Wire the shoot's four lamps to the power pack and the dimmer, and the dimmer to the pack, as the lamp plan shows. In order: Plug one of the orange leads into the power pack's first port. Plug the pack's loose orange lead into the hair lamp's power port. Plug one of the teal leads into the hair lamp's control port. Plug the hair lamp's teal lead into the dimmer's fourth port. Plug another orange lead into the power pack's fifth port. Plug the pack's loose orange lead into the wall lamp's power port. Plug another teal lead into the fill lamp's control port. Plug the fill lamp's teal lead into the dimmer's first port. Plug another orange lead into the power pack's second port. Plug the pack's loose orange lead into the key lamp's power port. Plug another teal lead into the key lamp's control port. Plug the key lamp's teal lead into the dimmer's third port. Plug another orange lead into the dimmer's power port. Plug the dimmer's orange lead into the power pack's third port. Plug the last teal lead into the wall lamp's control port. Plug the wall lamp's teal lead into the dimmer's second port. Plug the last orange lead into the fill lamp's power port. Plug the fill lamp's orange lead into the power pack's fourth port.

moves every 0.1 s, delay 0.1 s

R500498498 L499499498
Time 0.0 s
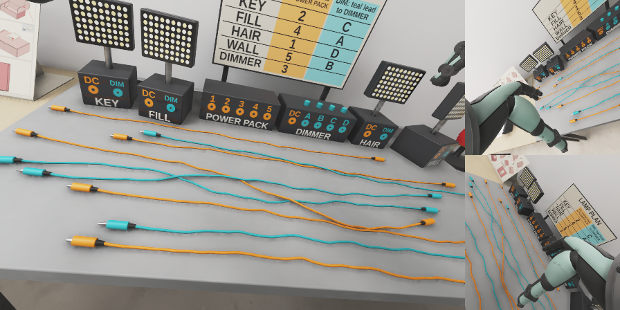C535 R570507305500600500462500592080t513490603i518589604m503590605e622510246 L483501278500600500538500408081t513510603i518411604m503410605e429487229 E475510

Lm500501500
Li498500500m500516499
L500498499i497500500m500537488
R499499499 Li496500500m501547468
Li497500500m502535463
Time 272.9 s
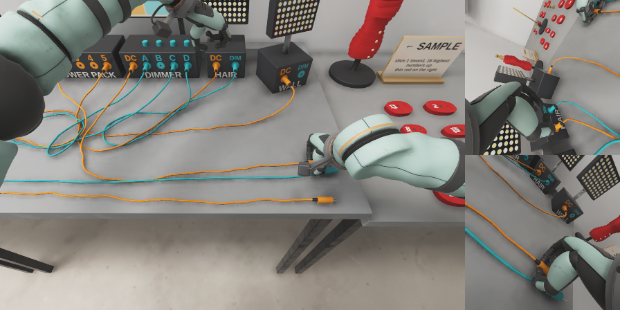C552 R544601321500600500502500600003t514527590i515549591m505536562e613561270 L488565377491594533403500475008t515475590i515445591m505464562e437535295 E500534

Rt503521487i504481487
Rm500500497
hold
Rt503520488i504481487m500500497
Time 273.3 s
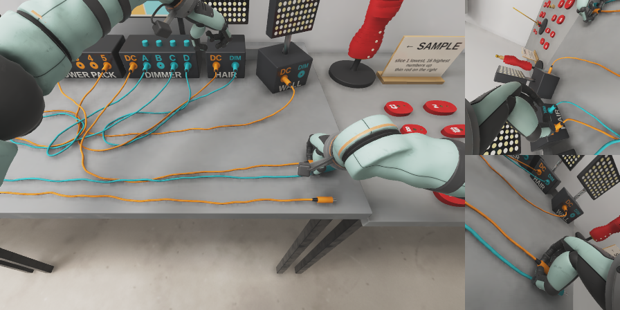C552 R544602321500600500502500600000t515529589i516547590m505536559e613561270 L488565377491594533403500475008t515475590i515445591m505464562e437535295 E500534

hold
hold
Rt503521487i504480486m500500498
hold
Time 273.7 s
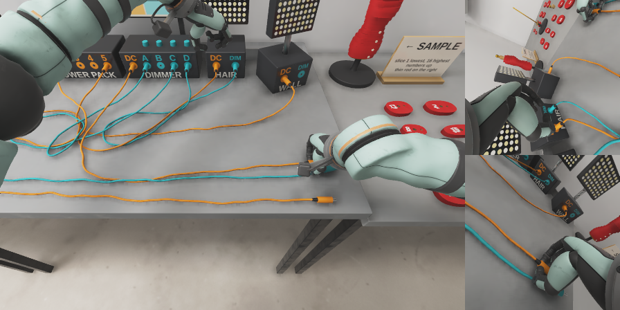C552 R544602321500600500502500600000t514529589i516547591m505536556e613561270 L488565377491594533403500475008t515475590i515445591m505464562e437535295 E500534

R500496499
R499490499m500501498
R498477500500499500500
R495464501500497500500
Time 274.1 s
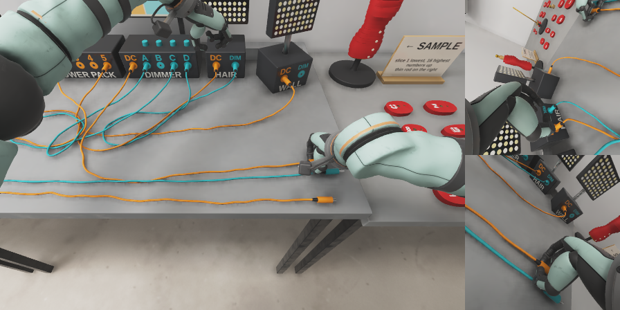C552 R544600321500600500502500600000t513530589i516547591m505537554e613560270 L488565377491594533403500475008t515475590i515445591m505464562e437535295 E500534

R485461503501489500500
R469467508502477501500
R457478512502468502500
R452489514502464503500
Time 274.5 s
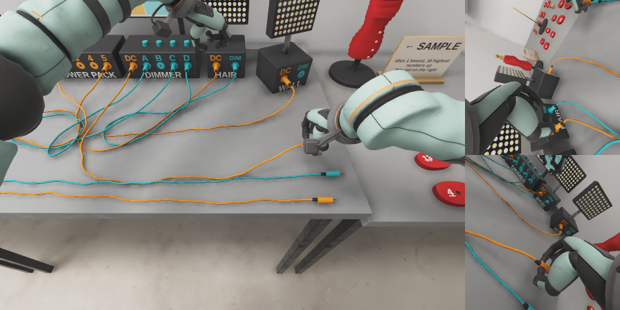C552 R536585323499600501483499599000t513530589i516547591m505537553e610554274 L488565377491594533403500475008t515475590i515445591m505464562e437535295 E500534

R451495514503462504500
R451496513503461504500
R451496513503462503500e461520519
R450496513504462503500e454517519
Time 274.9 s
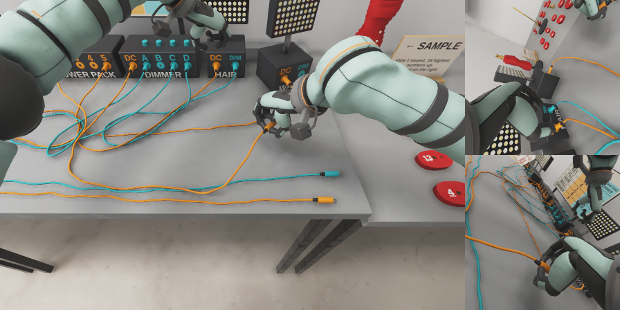C552 R515582329494600502433495574000t512530589i516547592m505537553e598561282 L488565377491594533403500475008t515475590i515445591m505464562e436535295 E500534

R451497513503462504500e450511518
R452496513503464504500e445504517
R459497510503469503500
R469498507503476502500
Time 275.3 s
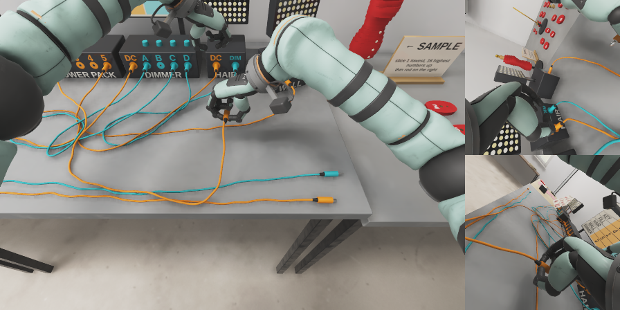C552 R494581336489599501404489525000t512530589i516547592m505537553e576564290 L488565377491594533403500475008t515475590i515445591m505464562e437535294 E500534

R481498503502485502500
R493498500
hold
hold
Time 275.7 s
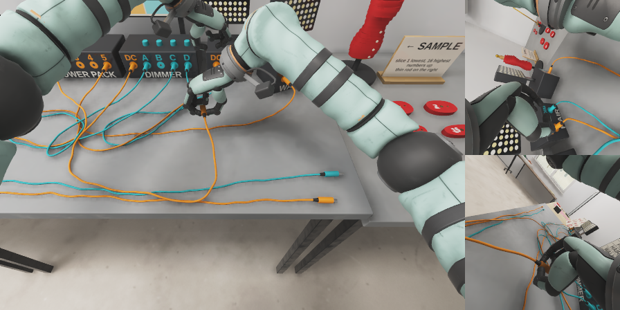C552 R485580338486599500401486501000t512530589i516547592m505537553e564563293 L488565377491594533403500475008t515475590i515445591m505464562e437535294 E500534

R500499499
B501502500
B504507500
B508515500
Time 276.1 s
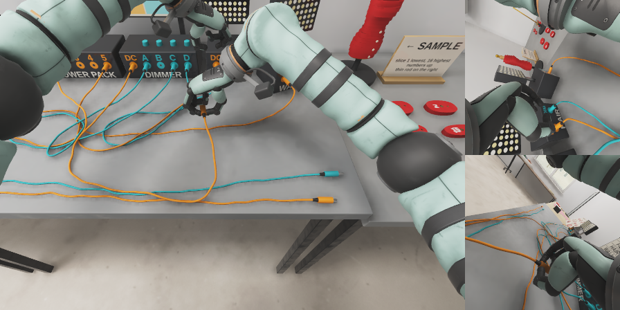C552 R485581338486599500401486501000t512530589i516547592m505537553e564563293 L488565377491594533403500475008t515475590i515445591m505464562e436535295 E500534

B511523499
B515531499
B519538500
B522544500
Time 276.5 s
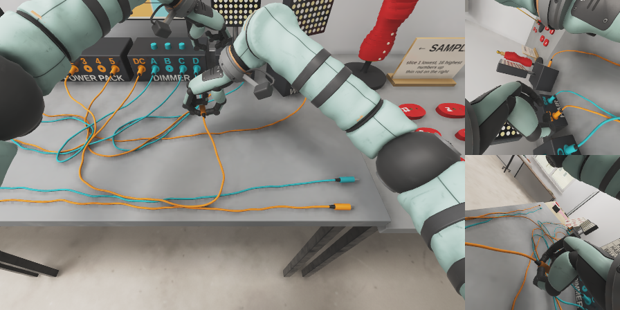C552 R484581338486599500401486501000t512530589i516547592m505537553e563563293 L487565377491594533403500475008t515475590i515445591m505464562e436535295 E500534

B525550500
B527554499
B529557499
B530560500
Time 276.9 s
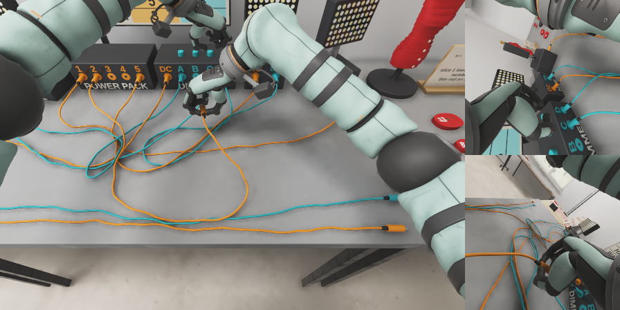C552 R484581338486599500401486501000t512530589i516547592m505537553e564563293 L488565377491594533403500475008t515475590i515445591m505464562e436535295 E500534

B531561500
B531561499
B530560499
B529558500
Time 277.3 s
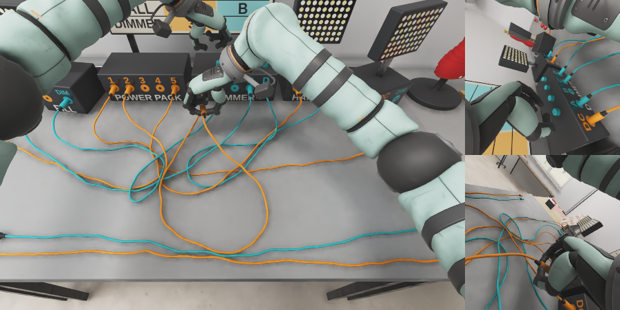C552 R485581338486599500401486501000t512530589i516547592m505537553e564563293 L488565377491594533403500475008t515475590i515445591m505464562e437535294 E500534

B527554500
B525550500
B523545500
B520539499
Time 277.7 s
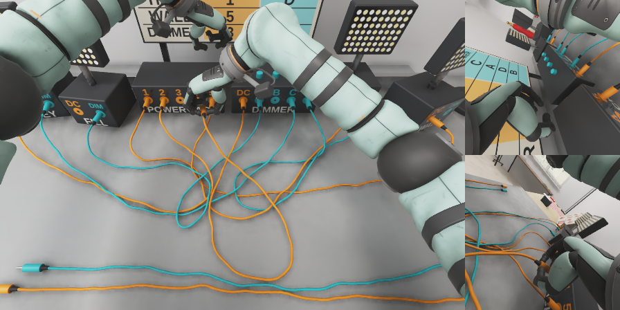C552 R485581338486599500401486501000t512530589i516547592m505537553e565563292 L488565377491594533403500475008t515475590i515445591m505464562e437535294 E500534

B516532499
B512525500
B509517500
B505509500
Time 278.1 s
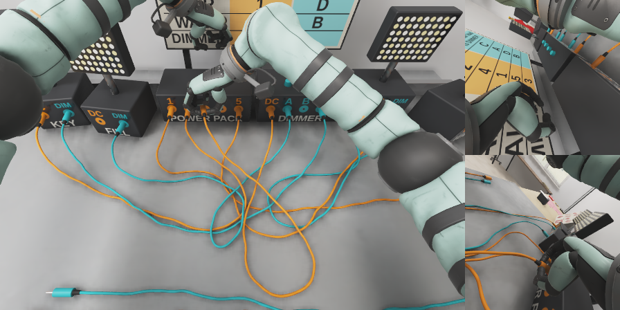C552 R485581338486599500401486501000t512530589i516547592m505537553e565563292 L488565377491594533403500475008t515475590i515445591m505464562e437535294 E500534

hold
hold
hold
hold
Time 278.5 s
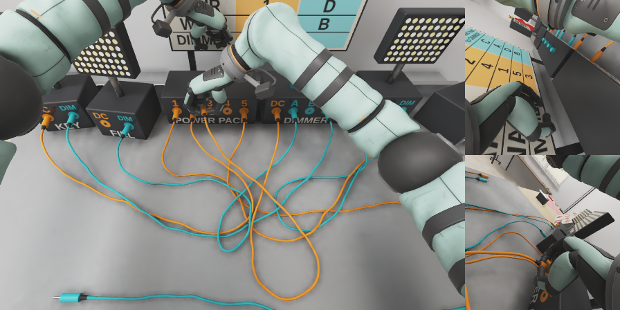C552 R485580338486599500401486501000t512530589i516547592m505537553e565563293 L488565377491594533403500475008t515475590i515445591m505464562e437535294 E500534

hold
hold
hold
hold
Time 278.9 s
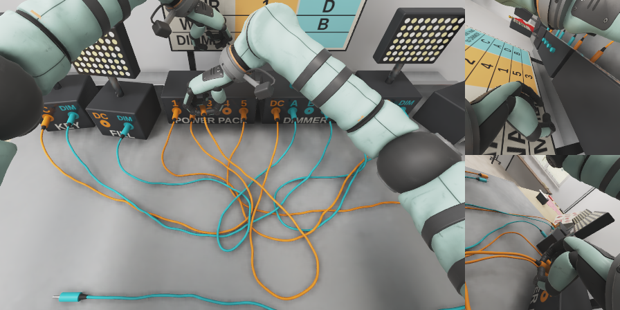C552 R485581338486599500401486501000t512530589i516547592m505537553e564563293 L488565377491594533403500475008t515475590i515445591m505464562e437535294 E500534

R502506500 L499508496
R503513502499501500500 L498518495
R503517503498502500500 L497523495
R503518503498502500500 L498524495
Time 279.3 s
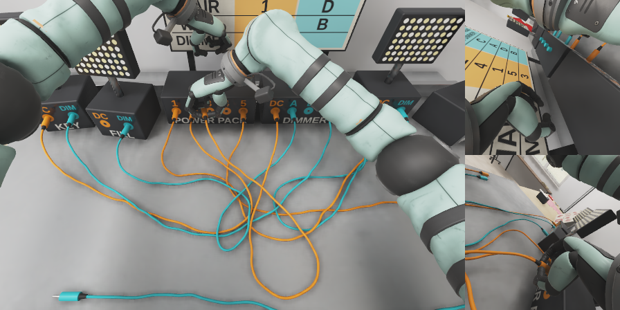C552 R485584339486599500401486502000t512530589i516547592m505537553e564564292 L487569377491594533403500475008t515475590i515445591m505464562e434538295 E500534

R502514503 L499520496
R502508503 L499516497
R500506506 L497517499499499500500
R498504509 L496514502
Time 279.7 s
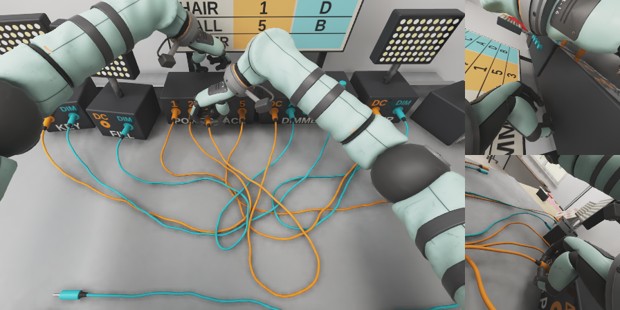C552 R486590341486599498401486504000t512530589i516547592m505537553e563568293 L487578376491594534403500475008t515475590i515445591m505464562e430544296 E500534

R497501507499501499500 L495509502
hold
hold
Lt500496500i500503500m500500499
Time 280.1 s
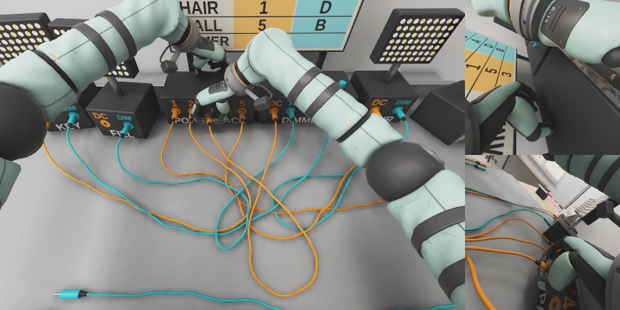C552 R486591343486599497401486505000t512530589i516547592m505537553e561567293 L487580376491594533403500475008t515475589i515445590m505464562e431545296 E500534

Lt500493498i501507498m500500497
Lt501490497i502509497
R498499501 Lt501493498i501507498m500500497
R497499501 Lt500498500i500504500m500500497
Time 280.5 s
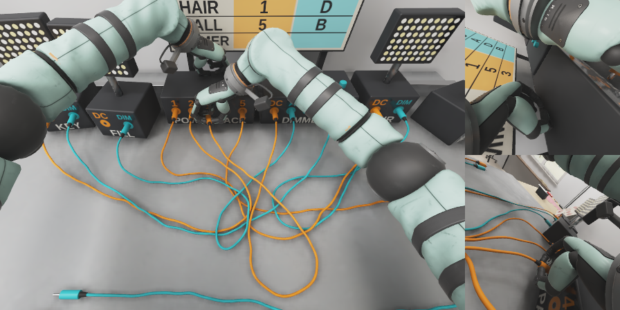C552 R486591343486599497401486505000t512530589i516547592m505537553e561567293 L487580376491594533403500474000t515468587i516450588m505464560e431545295 E500534

Rt506521487 Lt499509504i499495504m500500502
R498499500 L495503500t499511504i498493505m500501503
Lt499511504i498492505
Lt499510503i498492505m500500502
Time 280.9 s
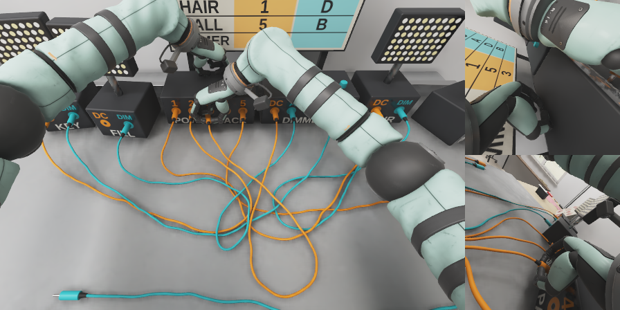C552 R486591343486599497401486505000t513530589i516547592m505537553e561567293 L487580376491594533403500475002t515471589i515449589m505464561e431545295 E500534

R500500500 Lt500509503m500499501
R502500501 Li498492505m500499501
R503500502500502500500 Li498491505
R501500503499504500500
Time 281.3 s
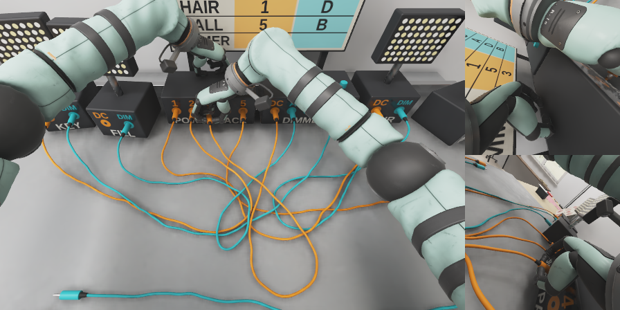C552 R487592344486599498401486505000t513530589i516547592m505537553e562567293 L487580376491594533403500475008t514476590i515448590m505464562e431545295 E500534

R500499504499505500500 Li498491505
R499499505499505500500 Li498490505
R499500505 Lt501504501
R500500506500502500500 Li498490505
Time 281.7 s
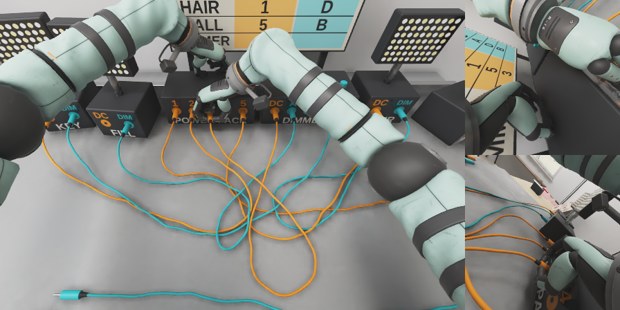C552 R487592346486599497402486512000t513530589i516547592m505537553e562567293 L487580376491594533403500475009t514477590i515447591m505464562e431545295 E500534

R501499507500501500500 Li498490505
R501500508 Lt501501501i498490505
R501500509
R502500510 Lt501499500
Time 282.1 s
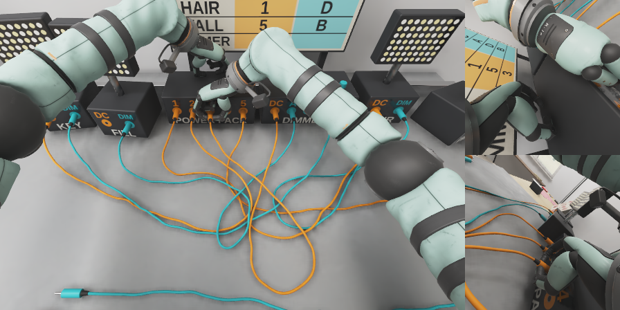C552 R487592348486599497402486512000t515530589i516547592m505537553e561567294 L487580376491594533403500474012t515479590i515446591m505464562e431545296 E500534

R502500508i504479483 Lt501498499
hold
Lt500498500i498491505
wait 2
R501500502t501511494i502488493 L500500500t499501500i498488504
